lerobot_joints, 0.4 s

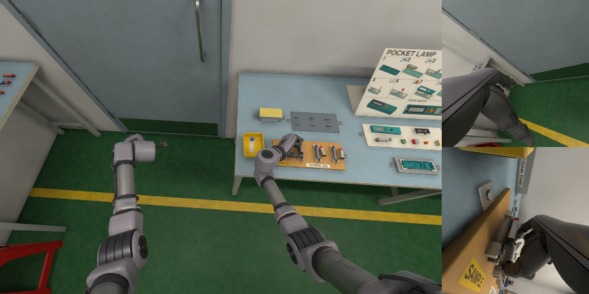R joints 9 2 58 -78 -66 40, 457 -453 858, -31 -83 -46, 91 -40 11, 30, tips 14 15 124, 23 75 125, 5 44 67, -12 41 59, -27 39 54. L joints 33 -1 52 150 50 -150, 663 218 833, 3 20 -98, -93 -34 -10, 96, tips 15 12 123, 26 -105 124, 5 -106 125, -16 -106 122, -40 -102 103. Torso joints 554. Base. Camera 218 -18 1644, 40 -12 -91, -29 -96 0
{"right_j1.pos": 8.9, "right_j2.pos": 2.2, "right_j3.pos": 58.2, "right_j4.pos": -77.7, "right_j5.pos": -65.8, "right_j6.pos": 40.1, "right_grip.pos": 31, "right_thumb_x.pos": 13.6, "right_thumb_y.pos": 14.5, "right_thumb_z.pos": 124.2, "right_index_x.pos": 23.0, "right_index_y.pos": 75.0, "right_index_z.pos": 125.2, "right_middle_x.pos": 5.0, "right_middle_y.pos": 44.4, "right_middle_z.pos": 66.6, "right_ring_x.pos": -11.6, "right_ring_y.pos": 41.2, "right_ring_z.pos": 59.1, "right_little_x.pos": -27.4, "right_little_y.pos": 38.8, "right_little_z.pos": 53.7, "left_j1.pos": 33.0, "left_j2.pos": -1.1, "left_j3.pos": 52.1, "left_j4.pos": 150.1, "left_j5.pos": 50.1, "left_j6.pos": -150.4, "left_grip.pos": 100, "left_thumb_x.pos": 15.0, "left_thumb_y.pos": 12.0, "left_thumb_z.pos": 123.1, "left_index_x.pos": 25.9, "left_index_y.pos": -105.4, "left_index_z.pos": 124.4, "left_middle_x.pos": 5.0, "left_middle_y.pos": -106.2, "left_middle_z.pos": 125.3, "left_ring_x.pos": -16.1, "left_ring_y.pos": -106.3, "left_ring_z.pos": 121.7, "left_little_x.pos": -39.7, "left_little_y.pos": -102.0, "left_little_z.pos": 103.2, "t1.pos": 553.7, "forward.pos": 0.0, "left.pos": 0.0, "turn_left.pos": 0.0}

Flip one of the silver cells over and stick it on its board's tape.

{"right_j1.pos": 8.8, "right_j2.pos": 2.2, "right_j3.pos": 58.4, "right_j4.pos": -77.4, "right_j5.pos": -65.7, "right_j6.pos": 40.2, "right_grip.pos": 32, "right_thumb_x.pos": 13.6, "right_thumb_y.pos": 13.5, "right_thumb_z.pos": 124.1, "right_index_x.pos": 23.0, "right_index_y.pos": 76.1, "right_index_z.pos": 125.3, "right_middle_x.pos": 5.0, "right_middle_y.pos": 44.5, "right_middle_z.pos": 66.6, "right_ring_x.pos": -11.4, "right_ring_y.pos": 41.3, "right_ring_z.pos": 59.1, "right_little_x.pos": -27.1, "right_little_y.pos": 38.7, "right_little_z.pos": 54.3, "left_j1.pos": 32.9, "left_j2.pos": -1.0, "left_j3.pos": 52.2, "left_j4.pos": 150.2, "left_j5.pos": 50.1, "left_j6.pos": -150.4, "left_grip.pos": 100, "left_thumb_x.pos": 15.0, "left_thumb_y.pos": 11.9, "left_thumb_z.pos": 123.1, "left_index_x.pos": 25.9, "left_index_y.pos": -105.4, "left_index_z.pos": 124.4, "left_middle_x.pos": 5.0, "left_middle_y.pos": -106.2, "left_middle_z.pos": 125.3, "left_ring_x.pos": -16.1, "left_ring_y.pos": -106.3, "left_ring_z.pos": 121.7, "left_little_x.pos": -39.7, "left_little_y.pos": -102.0, "left_little_z.pos": 103.2, "t1.pos": 553.6, "forward.pos": 0.0, "left.pos": -0.1, "turn_left.pos": 0.0}
